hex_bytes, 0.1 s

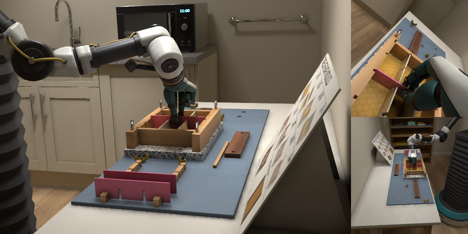R -10 310 1228, 3 100 8, 27 -9 96, 0, tips 16 40 124, 24 53 125, 7 53 125, -10 43 56, -22 42 51. Base. Camera 387, -1 24 97, 100 4 0

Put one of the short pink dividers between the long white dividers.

7FD7F983E800800800FFD800800800800800800800800800800800800800800800800800800
